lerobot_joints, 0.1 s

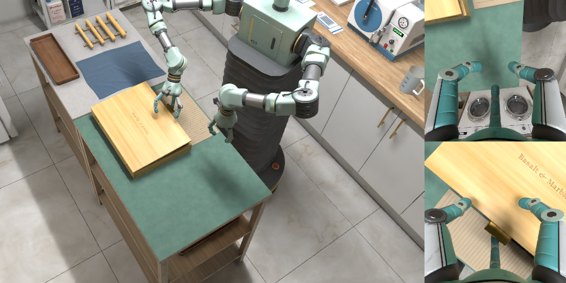R joints 87 50 -121 121 -157 56 -4, 487 -201 107, 45 22 -87, -3 -97 -25, 94, tips 0 -55 147, 47 27 147, -49 27 146. L joints 101 28 -110 104 -109 87 -125, 483 113 220, 0 0 -100, -99 -12 0, 54, tips 0 35 146, 30 -17 146, -30 -17 146. Torso joints 495. Base. Camera 1388 669 1604, -49 -33 -81, -65 76 9
{"right_j1.pos": 86.9, "right_j2.pos": 50.0, "right_j3.pos": -121.3, "right_j4.pos": 121.0, "right_j5.pos": -157.5, "right_j6.pos": 55.5, "right_j7.pos": -4.5, "right_grip.pos": 66, "right_thumb_x.pos": 0.0, "right_thumb_y.pos": -54.7, "right_thumb_z.pos": 146.6, "right_index_x.pos": 47.1, "right_index_y.pos": 27.2, "right_index_z.pos": 146.7, "right_middle_x.pos": -48.9, "right_middle_y.pos": 27.5, "right_middle_z.pos": 146.4, "left_j1.pos": 101.1, "left_j2.pos": 27.8, "left_j3.pos": -110.0, "left_j4.pos": 103.6, "left_j5.pos": -109.2, "left_j6.pos": 87.1, "left_j7.pos": -125.0, "left_grip.pos": 38, "left_thumb_x.pos": 0.0, "left_thumb_y.pos": 34.9, "left_thumb_z.pos": 146.5, "left_index_x.pos": 30.2, "left_index_y.pos": -17.4, "left_index_z.pos": 146.3, "left_middle_x.pos": -30.3, "left_middle_y.pos": -17.5, "left_middle_z.pos": 146.3, "t1.pos": 494.8, "forward.pos": 0.0, "left.pos": 0.0, "turn_left.pos": 0.0}

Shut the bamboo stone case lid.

{"right_j1.pos": 84.0, "right_j2.pos": 49.8, "right_j3.pos": -119.9, "right_j4.pos": 119.6, "right_j5.pos": -159.0, "right_j6.pos": 55.4, "right_j7.pos": -4.7, "right_grip.pos": 56, "right_thumb_x.pos": 0.0, "right_thumb_y.pos": -54.7, "right_thumb_z.pos": 146.6, "right_index_x.pos": 47.3, "right_index_y.pos": 27.4, "right_index_z.pos": 146.7, "right_middle_x.pos": -41.1, "right_middle_y.pos": 24.8, "right_middle_z.pos": 146.4, "left_j1.pos": 101.1, "left_j2.pos": 27.7, "left_j3.pos": -110.0, "left_j4.pos": 103.5, "left_j5.pos": -109.2, "left_j6.pos": 87.1, "left_j7.pos": -125.1, "left_grip.pos": 38, "left_thumb_x.pos": 0.0, "left_thumb_y.pos": 35.0, "left_thumb_z.pos": 146.4, "left_index_x.pos": 30.4, "left_index_y.pos": -17.3, "left_index_z.pos": 146.3, "left_middle_x.pos": -30.5, "left_middle_y.pos": -17.5, "left_middle_z.pos": 146.2, "t1.pos": 494.6, "forward.pos": 0.0, "left.pos": -0.1, "turn_left.pos": 0.0}
